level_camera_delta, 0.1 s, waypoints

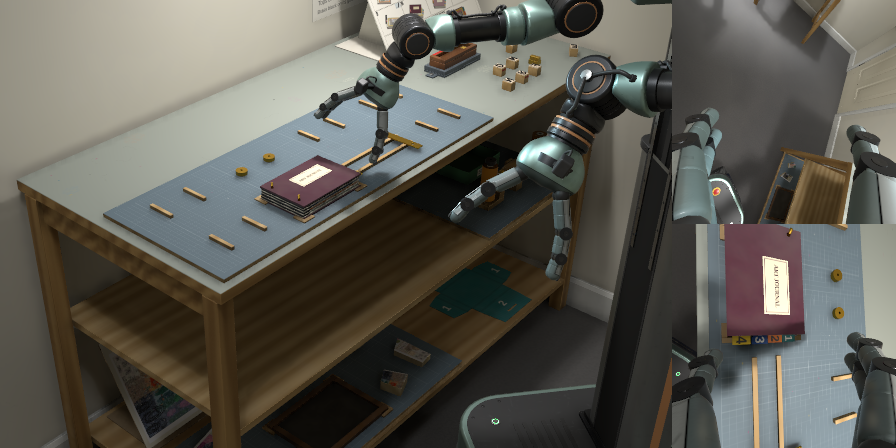R 35 909 1787, -51 86 -7, -71 -38 59, 126, tips 0 -73 146, 12 72 146, -12 72 147. L 237 726 1120, -50 77 -40, -87 -40 30, 126, tips 0 75 145, 12 -74 147, -12 -74 147. Base. Camera 1008, 1 53 85, 100 -1 0

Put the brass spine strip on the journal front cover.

R570503584496499492500t500500500i500499501m500500500 L499500500 B500500500
